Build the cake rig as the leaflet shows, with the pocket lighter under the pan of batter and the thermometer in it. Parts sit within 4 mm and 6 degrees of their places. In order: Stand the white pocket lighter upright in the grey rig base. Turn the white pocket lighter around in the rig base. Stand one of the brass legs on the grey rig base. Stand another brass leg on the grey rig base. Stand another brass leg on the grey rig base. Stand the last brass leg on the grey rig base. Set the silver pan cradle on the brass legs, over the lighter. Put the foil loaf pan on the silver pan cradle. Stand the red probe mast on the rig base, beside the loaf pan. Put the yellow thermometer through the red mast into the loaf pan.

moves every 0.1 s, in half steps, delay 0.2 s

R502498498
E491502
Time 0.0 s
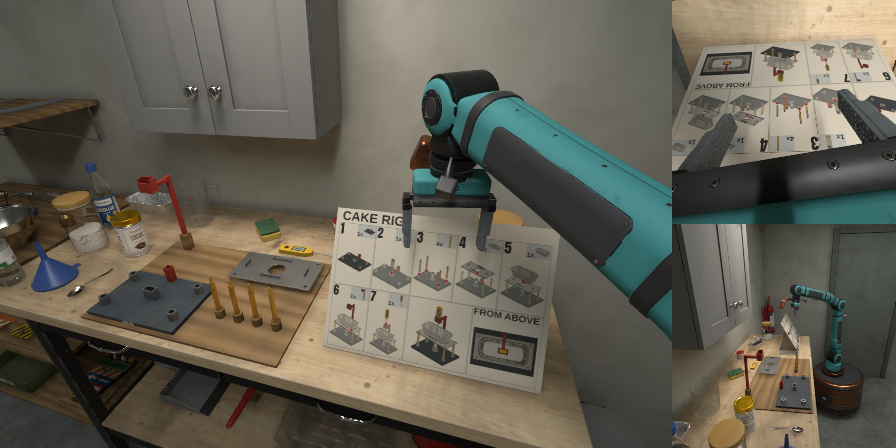C529 R541586380500600500401500513110

E467506
E433511
E399517
E373521
E361524
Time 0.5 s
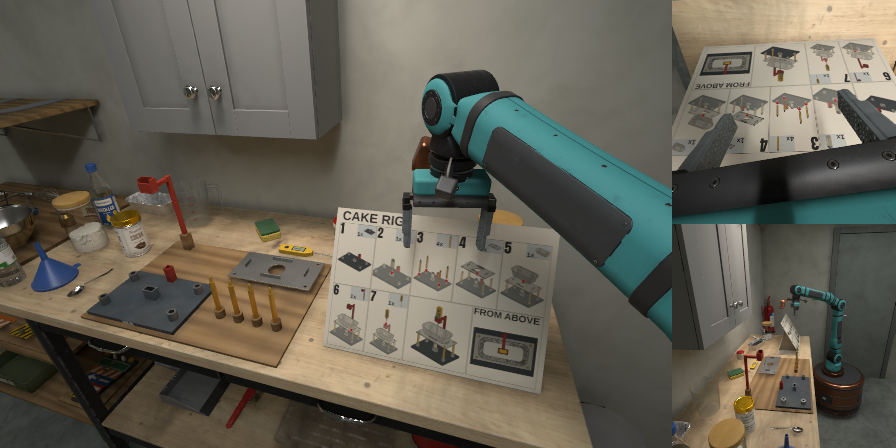C529 R541586380500600500401500513110

E363523
E382521
E413515
hold
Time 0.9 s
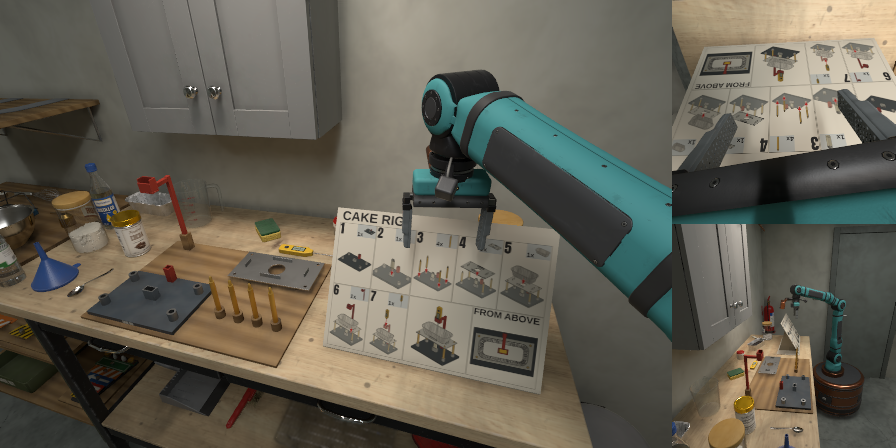C529 R541586380500600500401500513110

hold
hold
hold
hold
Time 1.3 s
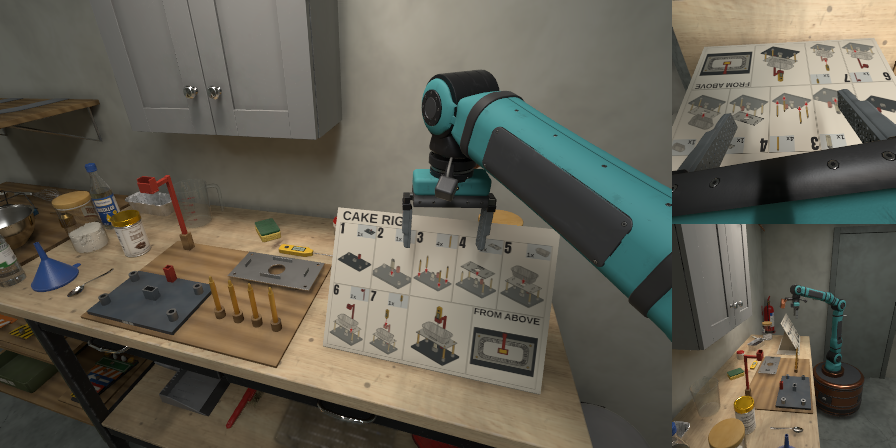C529 R541586380500600500401500513110

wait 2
E505505
E526525
E559556
E591587
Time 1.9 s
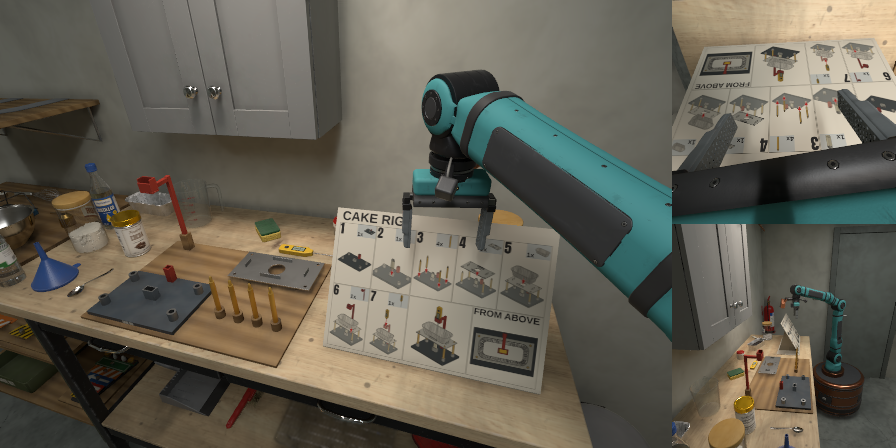C529 R541586380500600500401500513110

E611606
E611606
E590585
E555553
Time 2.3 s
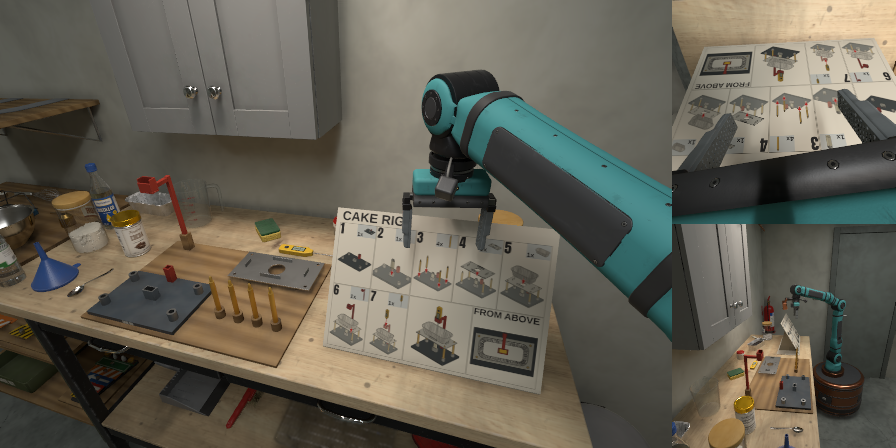C529 R541586380500600500401500513110

hold
hold
hold
hold
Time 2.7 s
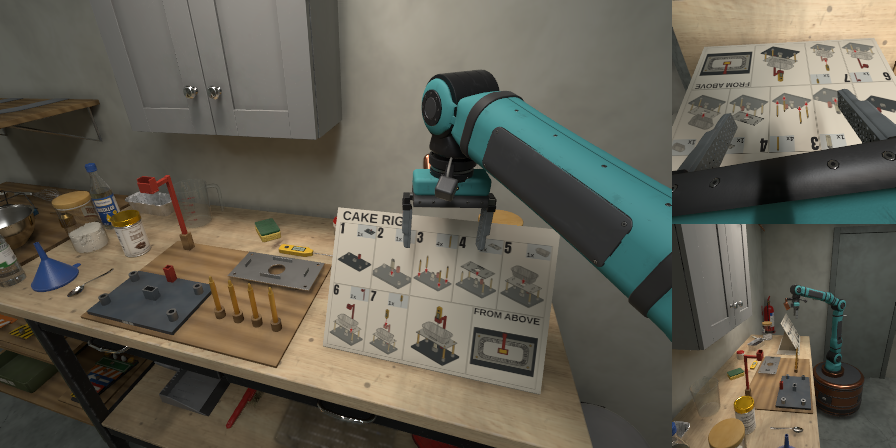C529 R541586380500600500401500513110

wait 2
R523488509502498502500
R548478524504496501500
R580466540506494503500
R599460552509492505500
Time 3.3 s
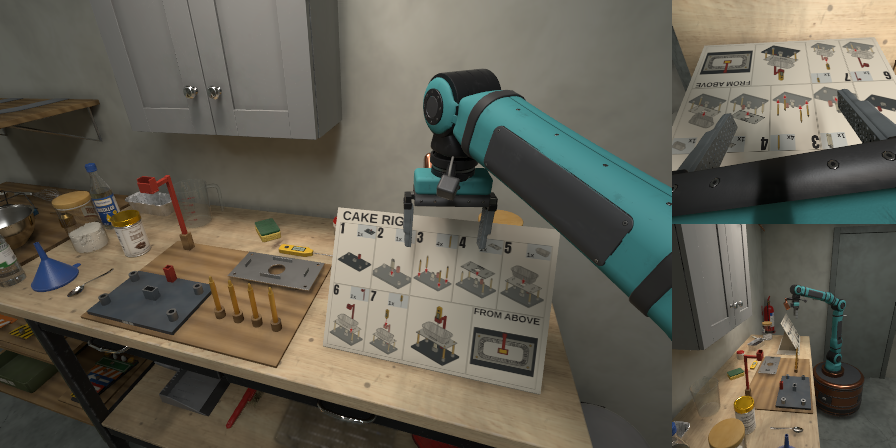C529 R543585381500600500401500512110

R613460560511490505500
R619464565513490505500
R620472568512488505500
R619478570512488505500
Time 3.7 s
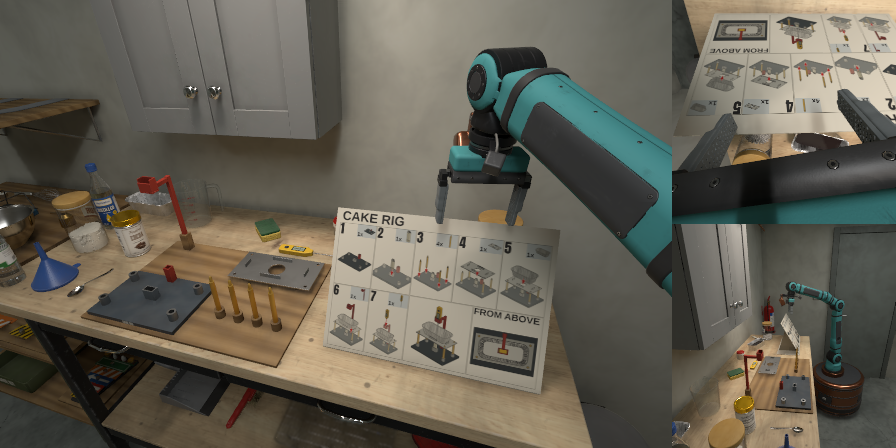C529 R559579390497600505400496507110

R618490572514486505500
R618496573516486504494
R617502573516486504500
R617504574516486504500
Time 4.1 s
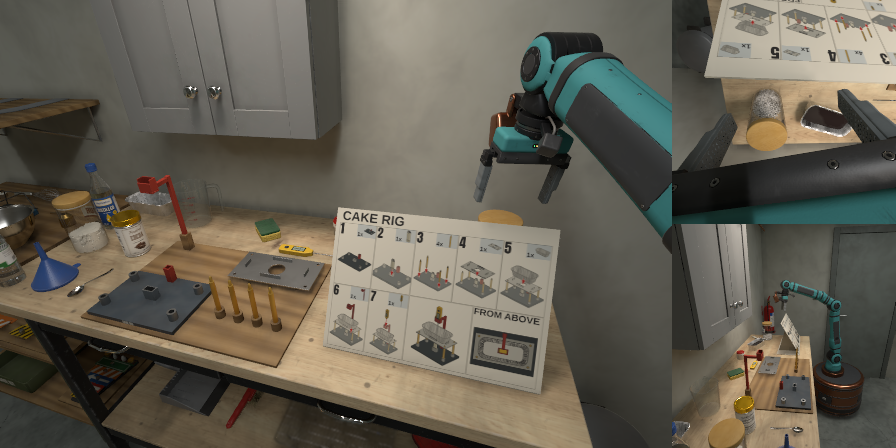C529 R579576402492599512400492499108

R615506575516486505500
R616506575516486505496
R614506574518486504500
R614506575518486504500
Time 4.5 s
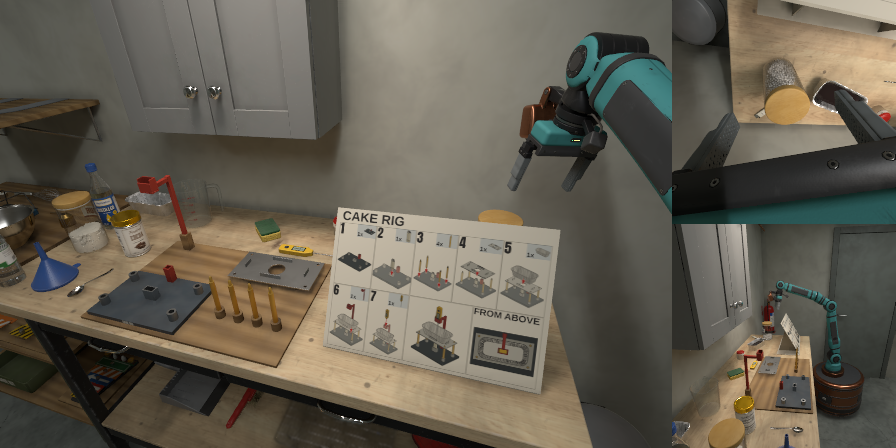C529 R599577415488597520401490490100

R613512578518486502500
R609522580520486503496
R595542583522484504500
R576560584526482503500
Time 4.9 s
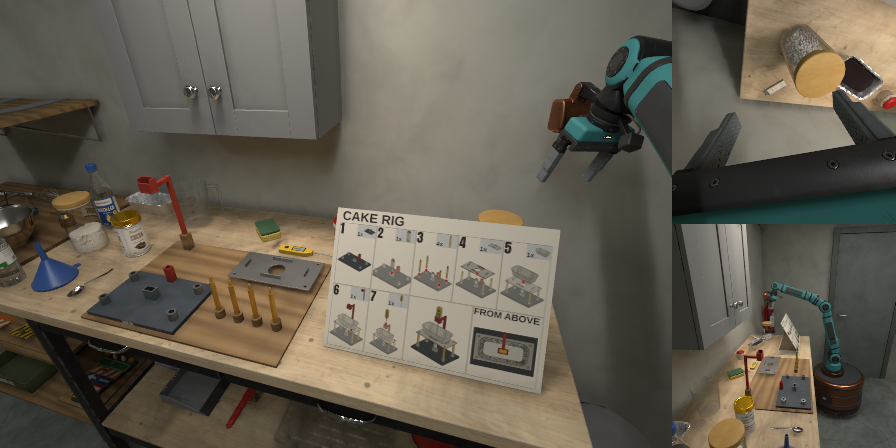C529 R618579429483594528403489481096

R549584578528480503500
R522602572528480504500
R495614561527482502500
R475620553527482503500
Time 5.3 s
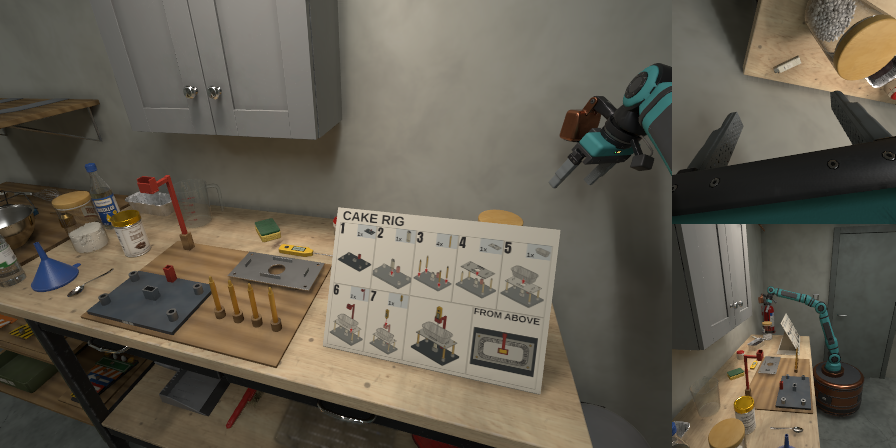C529 R631590443477589540406490468096

R461620545525484501500
R454620542524484499500
R452618542522486499500
R455614543520488501500
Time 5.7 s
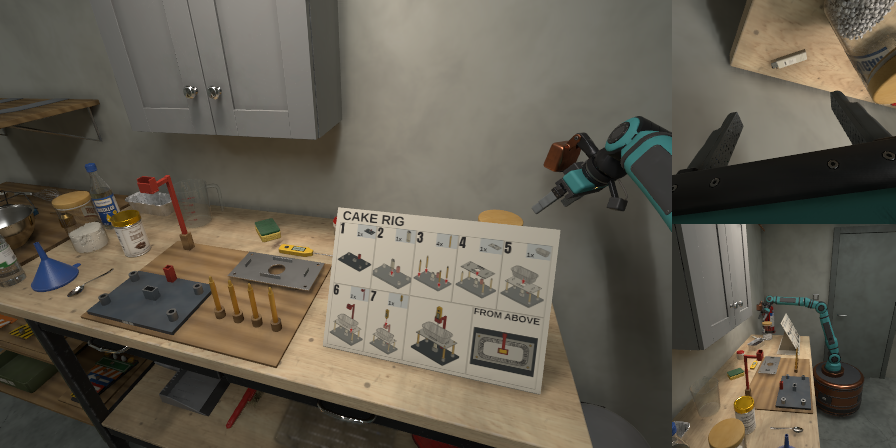C529 R628611453471582550410494458096

R460604543513492500500
R464592542509496500500
R467578539504498500500
R473562533
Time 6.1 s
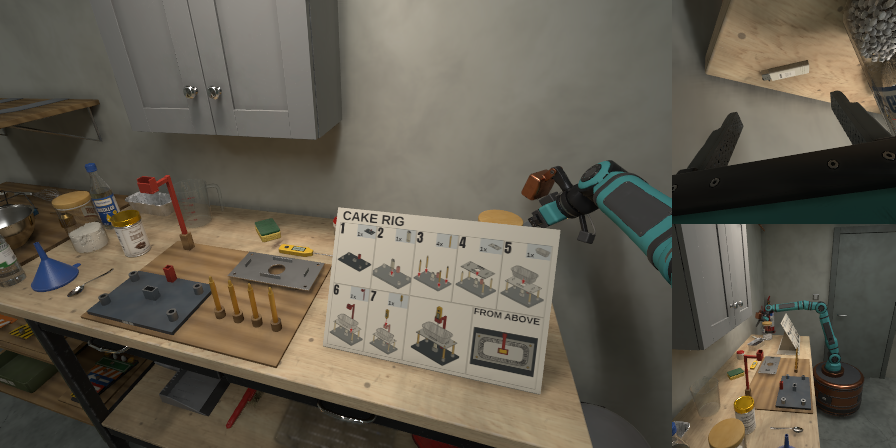C529 R621630460468576556413499451096

R481538521
hold
hold
hold
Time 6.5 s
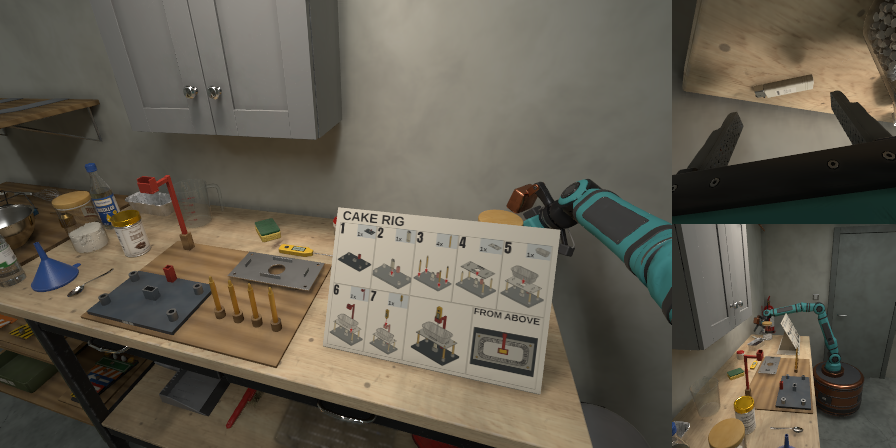C529 R616641466468576557413500451096

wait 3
R499496497
hold
hold
R491508508
R484522521
R478536531503498499500
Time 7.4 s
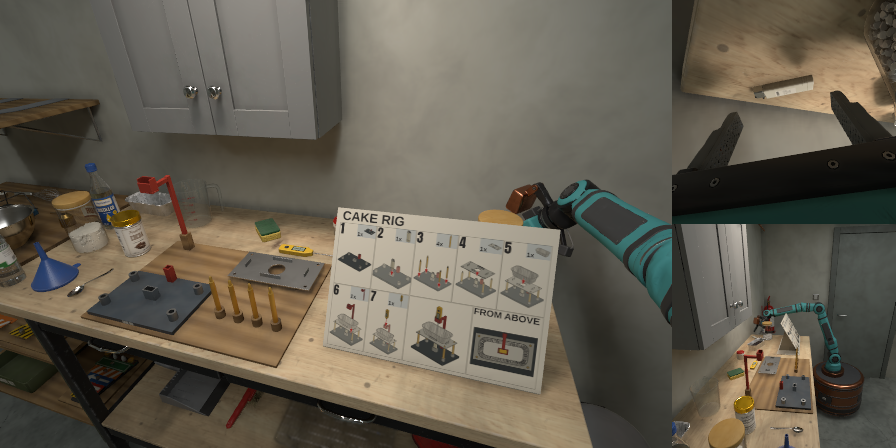C529 R616641466467576557413500451096

R479540534
R481538530
R483534525500500500495
R488522516
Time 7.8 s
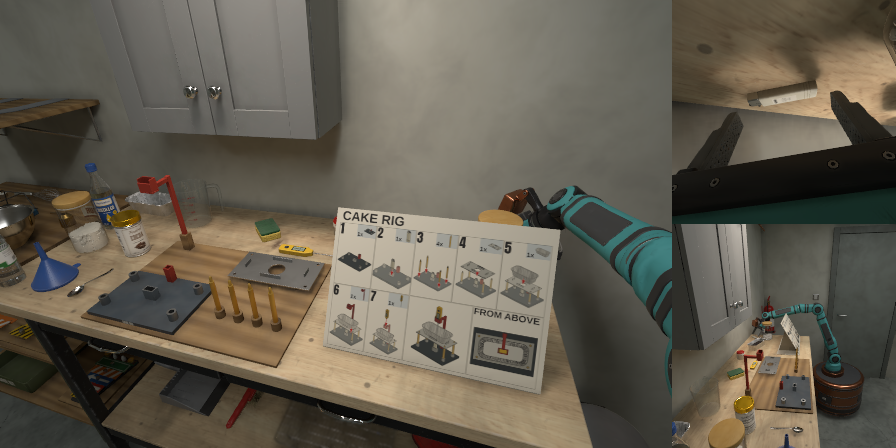C529 R613647471467575557413500450096

R493510508
hold
hold
R498498499500500500495
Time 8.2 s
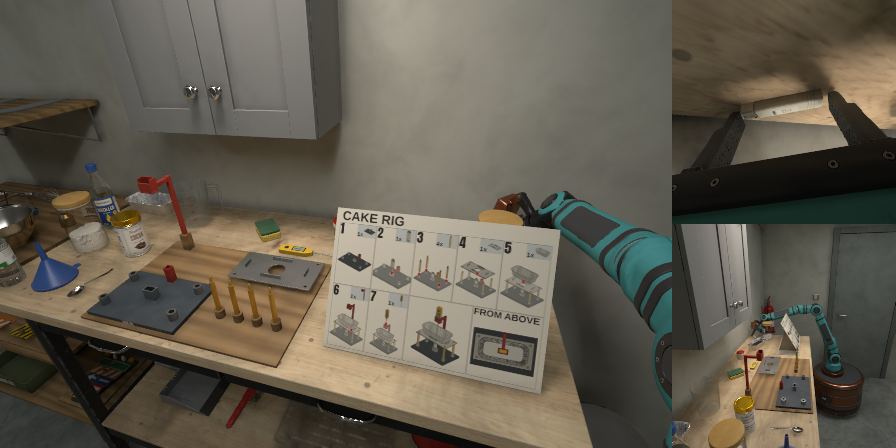C529 R611651474467575557413500450091

hold
R498498499500500500495
hold
R501496498500500500495
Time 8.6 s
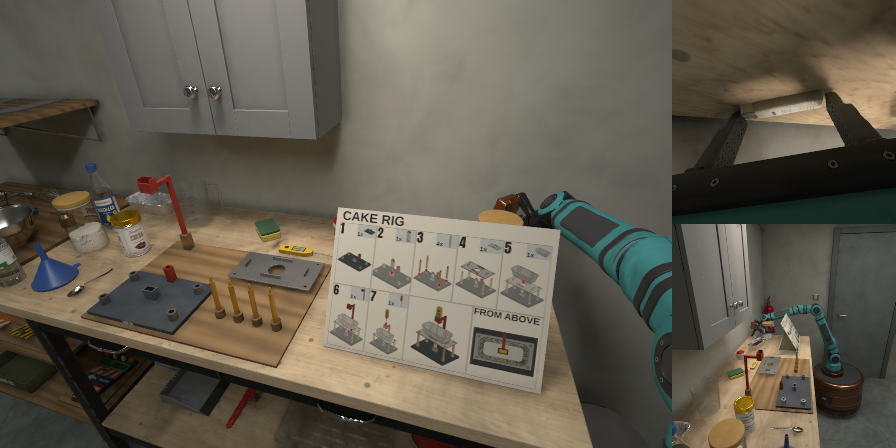C529 R611651474467575557413500450081

hold
R499496497500500500495
R498498499501500498504
hold
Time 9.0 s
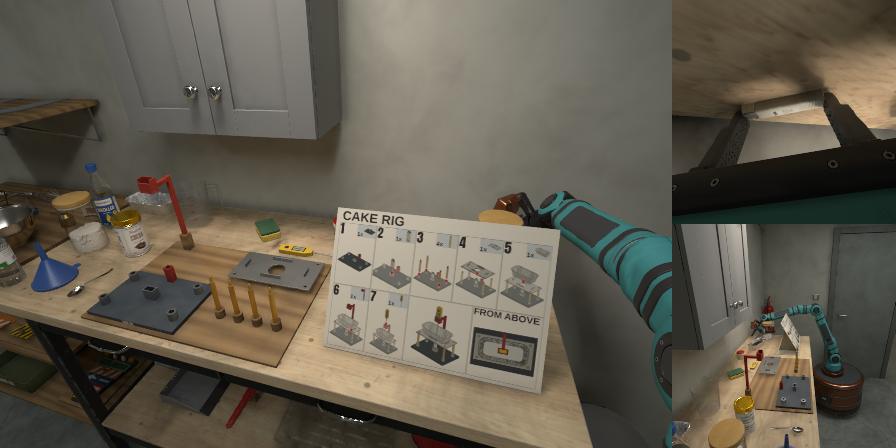C529 R611651474467575557413500450080

hold
hold
R506474494
R513450485
R534426464
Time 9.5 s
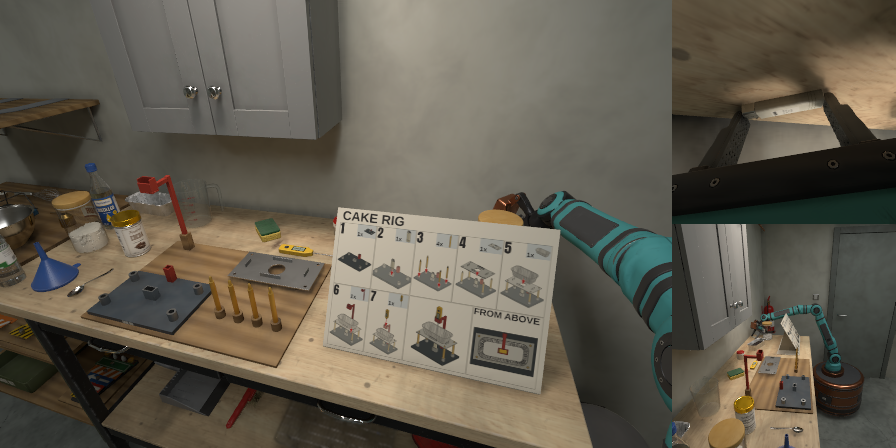C529 R611651474468575557413500450080

R552418445
R569416429
R576418419
R574418411
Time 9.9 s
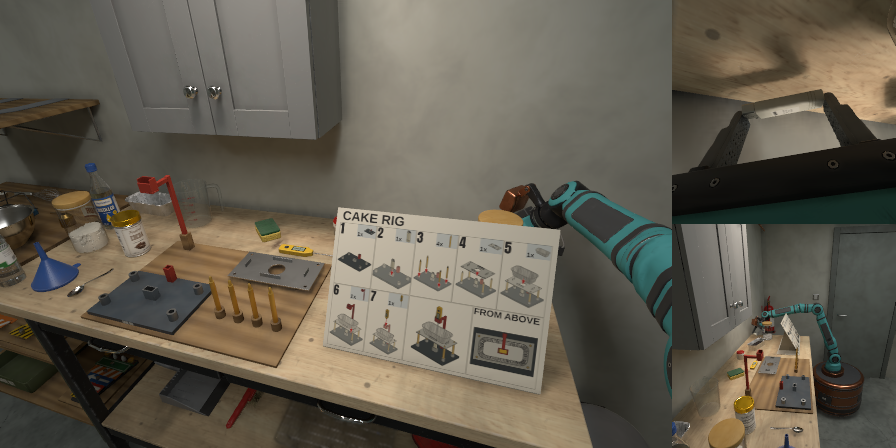C529 R616642470468575557413501450080

R567418407
R550414400
R535414395
R515412389
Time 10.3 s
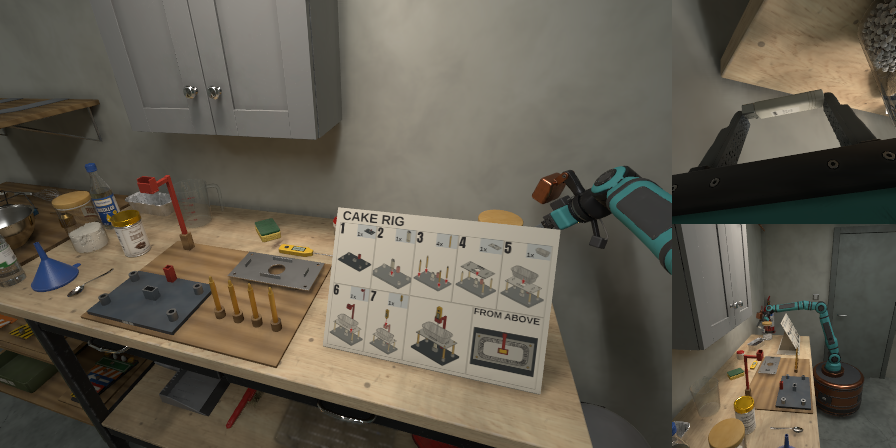C529 R629628456467575557413501450080

R500412387
R482414386
R472416387
R465418388
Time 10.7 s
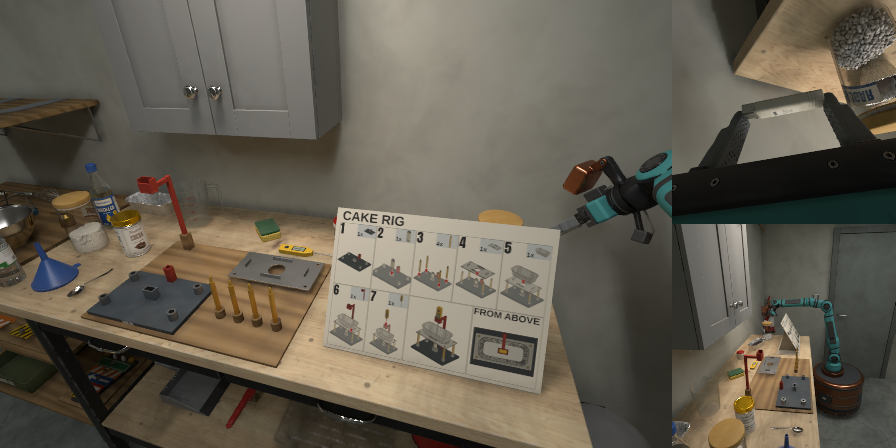C529 R633613438468575558413501450080

R463418387
R463418387
R463418387
R463418387
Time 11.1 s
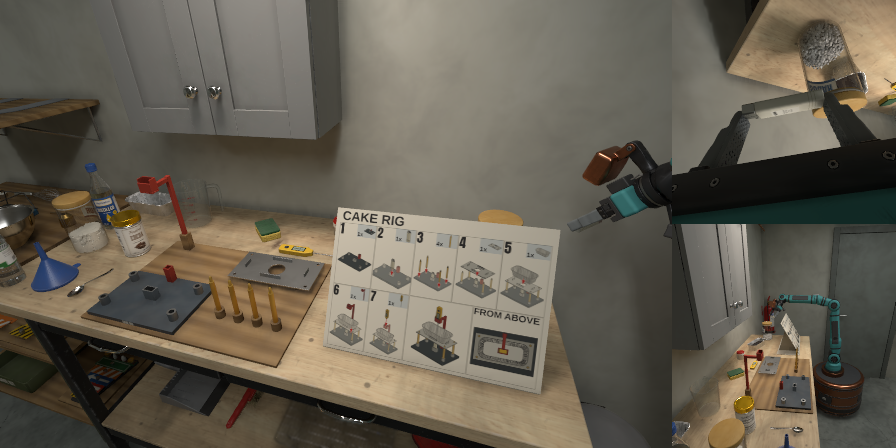C529 R628600419468575558413501450080

R465418388
R466418386
R467420389
R470430403
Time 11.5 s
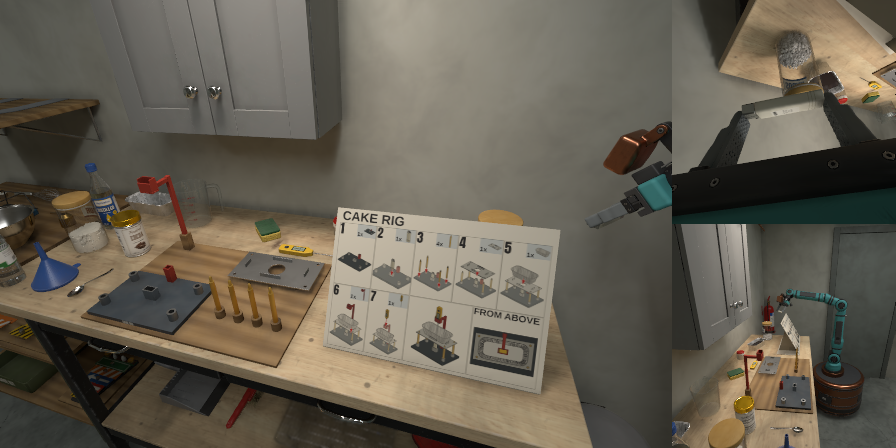C529 R622586400468575558413501450080

R475444423
R485466454
R492484477
hold
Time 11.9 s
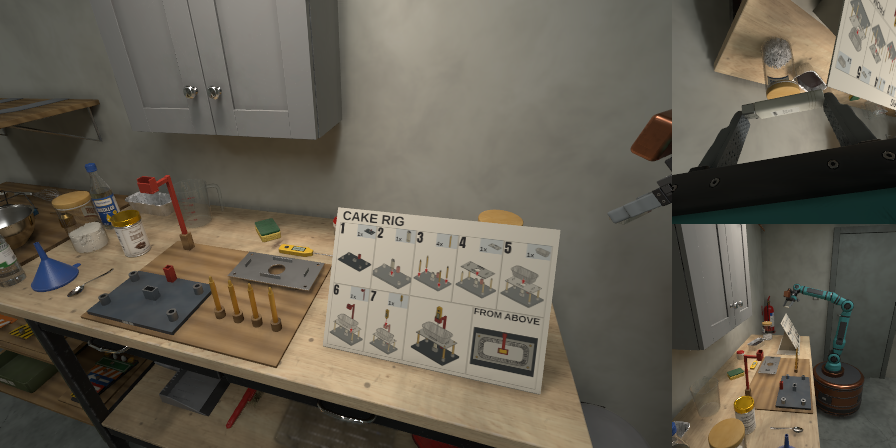C529 R617574383468575558413501450080

hold
hold
B500501500
B501505500
B501510500
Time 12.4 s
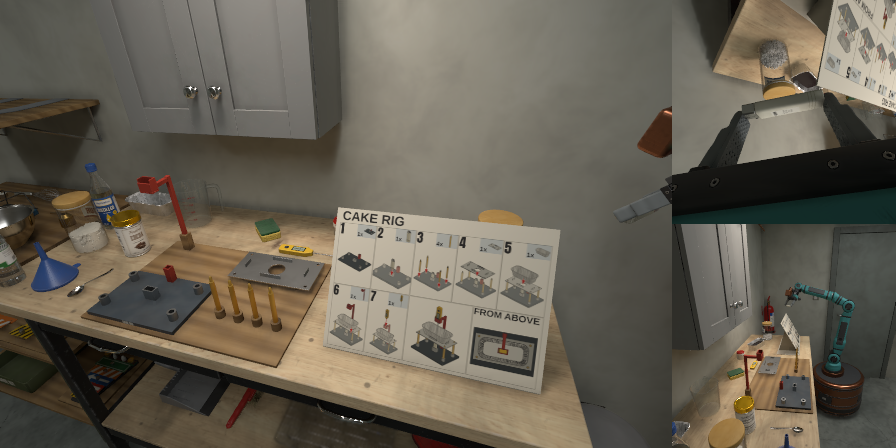C529 R616572380468575557413501450080

B502515500
B503521500
B504526500
B505531500
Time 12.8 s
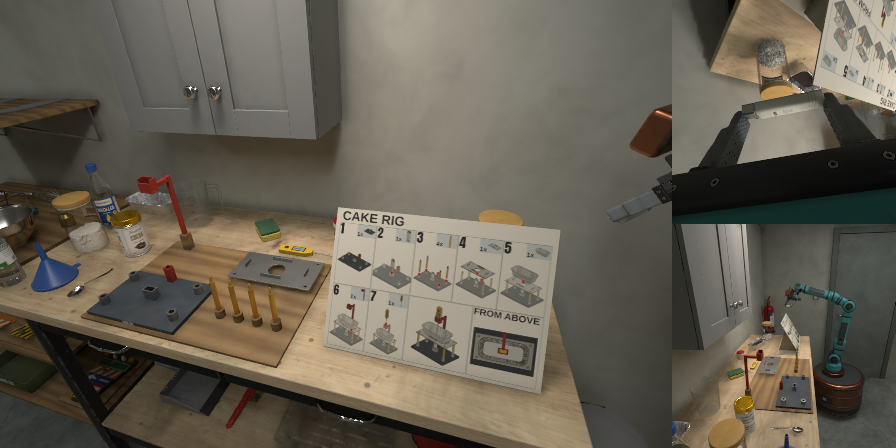C529 R613572381468575557413500450080

B505536500
B506541499
B507546499
B507550500
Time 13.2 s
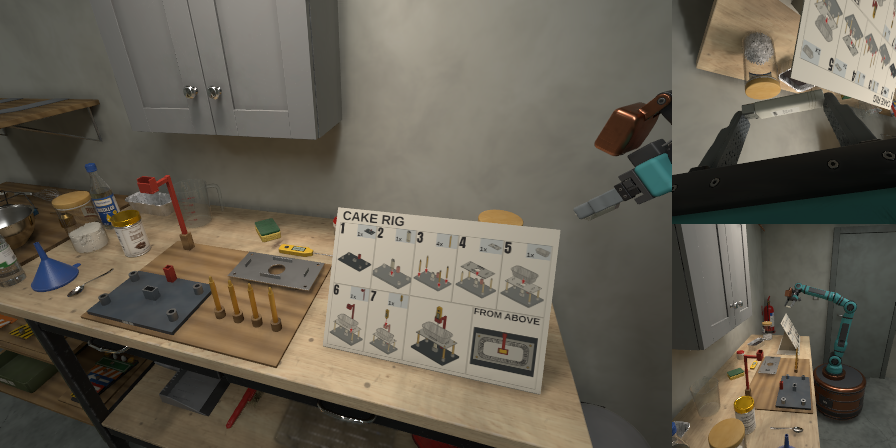C529 R601572385468575557413500450080

B508554500
B508557500
B509561499
B509564500
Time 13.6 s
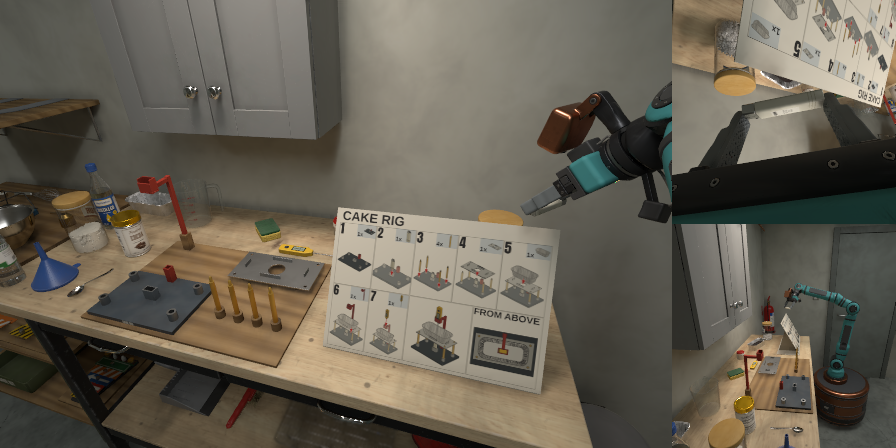C529 R582572390468575557413501450080

B510567500
B510570500
B510573499
B511574499
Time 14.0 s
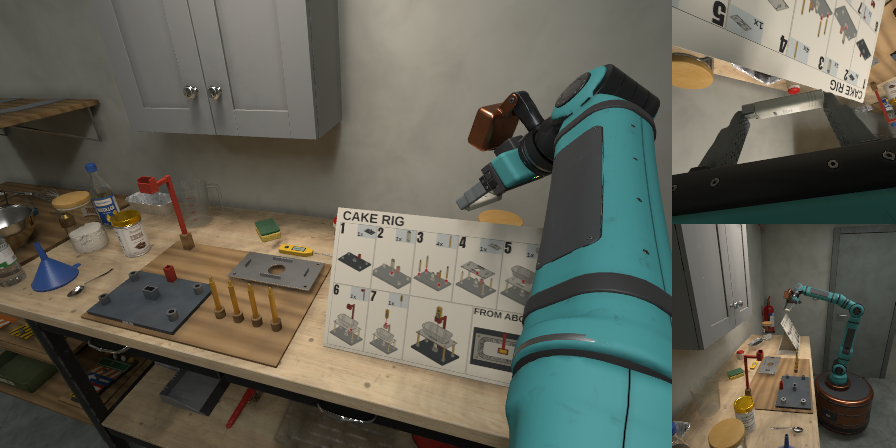C529 R556572397468575557413501450080

B511575499
B511577500
B511578500
B511578500
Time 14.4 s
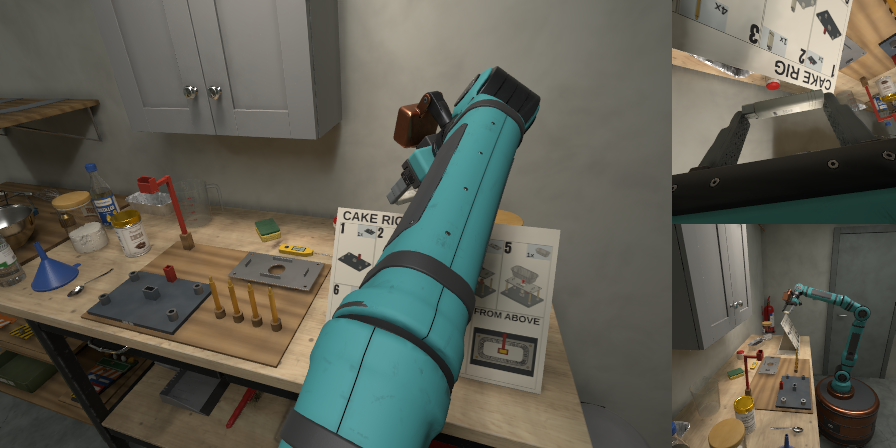C529 R527572406468575557413501451080

B511578499
B511578499
B511577500
B511575500
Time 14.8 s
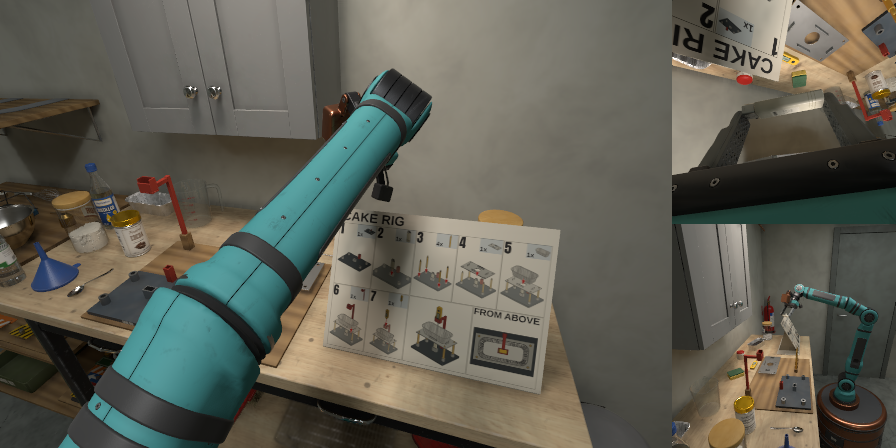C529 R496572414468575557413501451080

B511574500
B511572499
B510570499
B510568499
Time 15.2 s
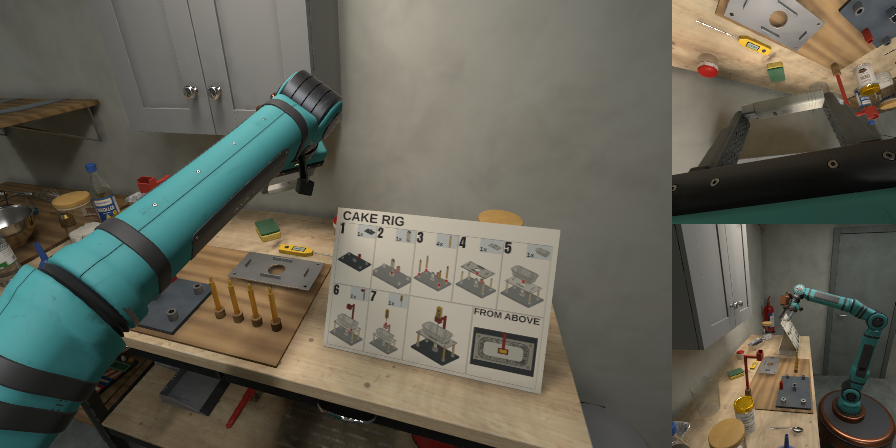C529 R465572423468575557413501451080

B509565500
B509562500
B508558500
B508554500
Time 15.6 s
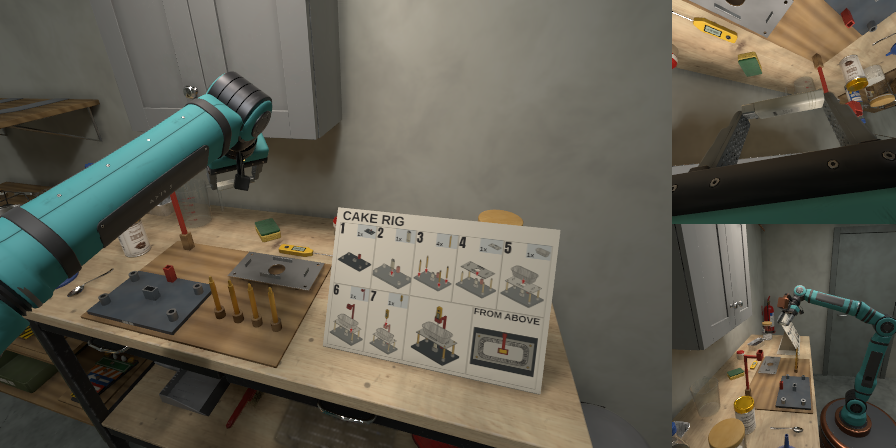C529 R438572431468575557413501451080

B507550500
B507546499
B506541499
B506537500
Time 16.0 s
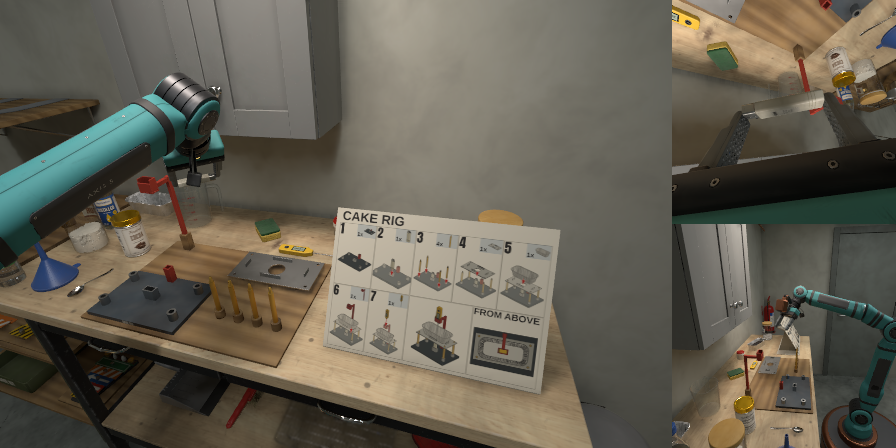C529 R416572437468575557413501451080

B505532500
B504527500
B503521500
B502516500
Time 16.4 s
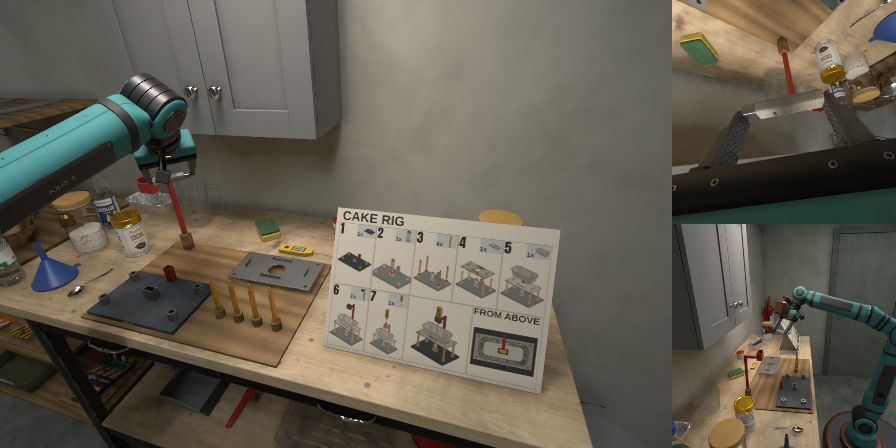C529 R401572442468575558413501451080

B501510500
B500505500
hold
hold
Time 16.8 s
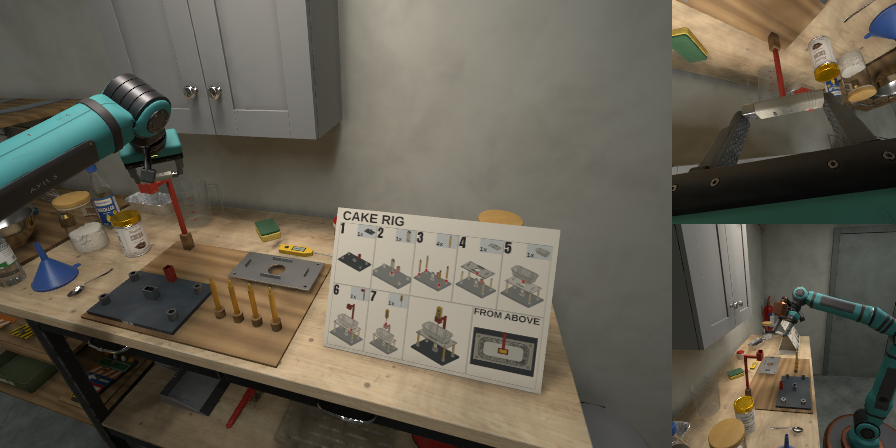C529 R394572444468575558413501451080

hold
hold
R501522503500498500500
R504548509500494500500
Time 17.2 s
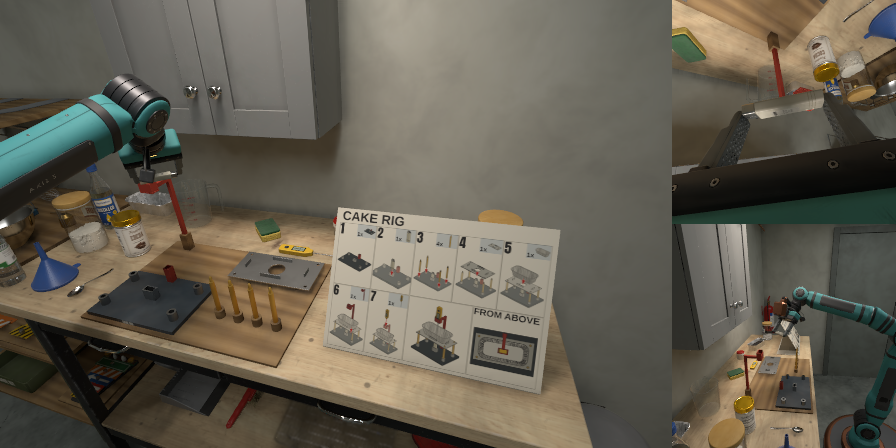C529 R394572444468575558413501451080

R506582517500490500500
R508604523500486500500
R508616526500484500500
R509622527500484500500
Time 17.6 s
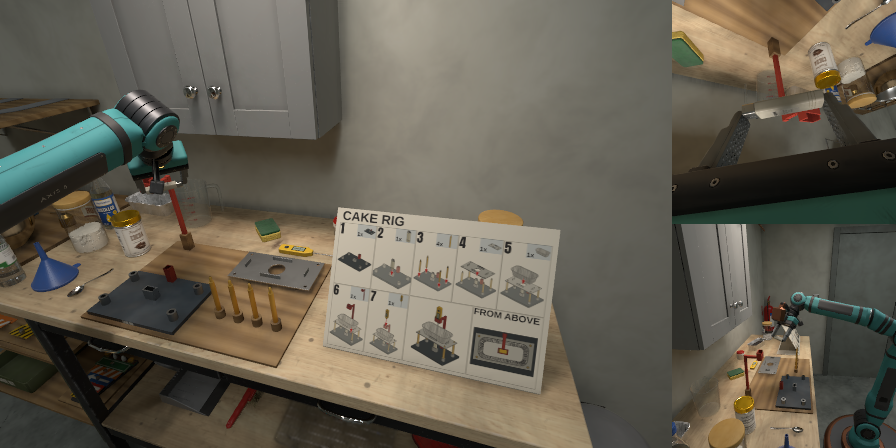C529 R394581446466575556415501448080

R511622527500484500500
R511624527500484500500
R510622527500484500500
R509622527500484500500
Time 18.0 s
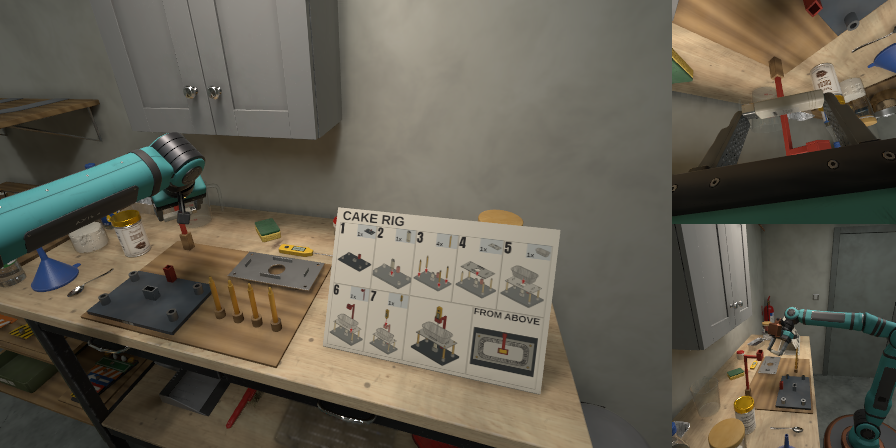C529 R396602451461575553420500440080

R509622528499484502500
R509622526500484500500
R508618524501486501500
R508610521501488501500
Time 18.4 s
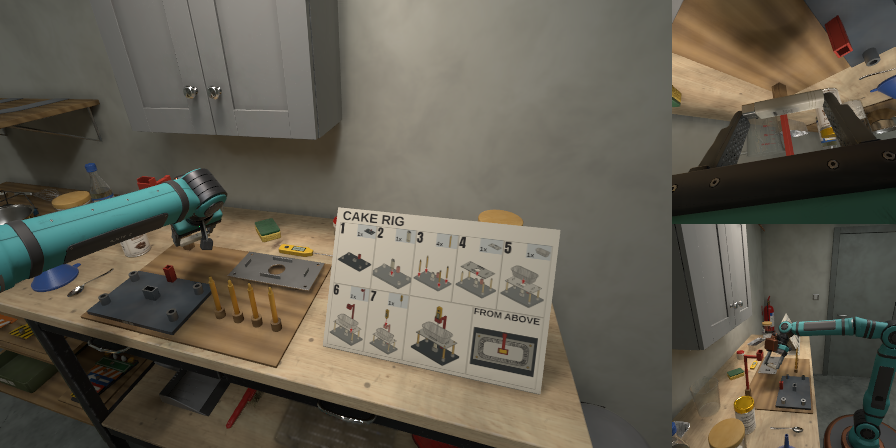C529 R398624456455575549426500432080

R506594514501492501500
R503572509
R500544500
R499518499
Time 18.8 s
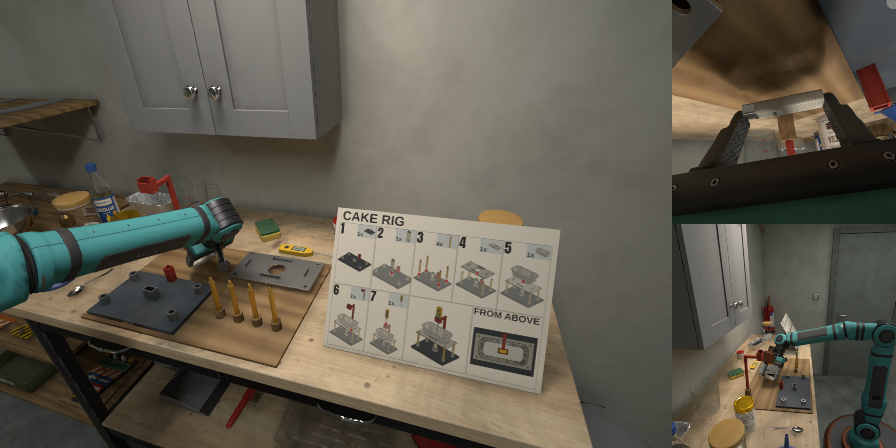C529 R399642460451574546431500427080

hold
hold
hold
R499508499
R499518499501500501500
